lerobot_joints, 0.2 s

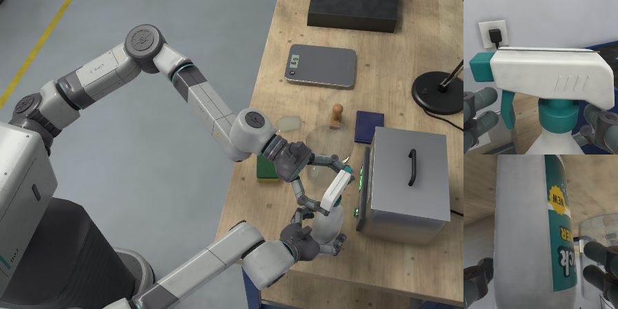R joints 109 3 -94 52 108 -30 -104, 871 142 89, 49 71 -50, -82 57 1, 74, tips 0 -46 146, 12 45 147, -12 45 147. L joints -55 137 65 90 34 -18 161, 876 162 215, 88 -39 -28, -43 -90 -8, 75, tips 0 47 145, 12 -45 146, -12 -45 146. Torso joints 153. Camera 823 -328 1070, -19 53 -83, 97 22 -8
{"right_j1.pos": 108.5, "right_j2.pos": 2.8, "right_j3.pos": -94.1, "right_j4.pos": 51.7, "right_j5.pos": 107.6, "right_j6.pos": -30.1, "right_j7.pos": -103.7, "right_grip.pos": 59, "right_thumb_x.pos": 0.0, "right_thumb_y.pos": -46.2, "right_thumb_z.pos": 145.6, "right_index_x.pos": 11.5, "right_index_y.pos": 45.2, "right_index_z.pos": 146.9, "right_middle_x.pos": -11.5, "right_middle_y.pos": 45.2, "right_middle_z.pos": 146.9, "left_j1.pos": -55.1, "left_j2.pos": 137.1, "left_j3.pos": 64.8, "left_j4.pos": 89.7, "left_j5.pos": 34.1, "left_j6.pos": -18.3, "left_j7.pos": 160.5, "left_grip.pos": 60, "left_thumb_x.pos": 0.0, "left_thumb_y.pos": 46.8, "left_thumb_z.pos": 145.4, "left_index_x.pos": 11.5, "left_index_y.pos": -45.4, "left_index_z.pos": 146.5, "left_middle_x.pos": -11.5, "left_middle_y.pos": -45.4, "left_middle_z.pos": 146.5, "t1.pos": 152.8}

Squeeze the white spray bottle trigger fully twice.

{"right_j1.pos": 108.6, "right_j2.pos": 2.9, "right_j3.pos": -94.0, "right_j4.pos": 51.6, "right_j5.pos": 107.6, "right_j6.pos": -30.2, "right_j7.pos": -103.8, "right_grip.pos": 59, "right_thumb_x.pos": 0.0, "right_thumb_y.pos": -46.5, "right_thumb_z.pos": 145.6, "right_index_x.pos": 11.5, "right_index_y.pos": 45.6, "right_index_z.pos": 146.9, "right_middle_x.pos": -11.5, "right_middle_y.pos": 45.6, "right_middle_z.pos": 146.9, "left_j1.pos": -55.1, "left_j2.pos": 137.1, "left_j3.pos": 64.8, "left_j4.pos": 89.7, "left_j5.pos": 34.1, "left_j6.pos": -18.3, "left_j7.pos": 160.5, "left_grip.pos": 60, "left_thumb_x.pos": 0.0, "left_thumb_y.pos": 47.1, "left_thumb_z.pos": 145.4, "left_index_x.pos": 11.5, "left_index_y.pos": -45.7, "left_index_z.pos": 146.5, "left_middle_x.pos": -11.5, "left_middle_y.pos": -45.7, "left_middle_z.pos": 146.5, "t1.pos": 152.8}
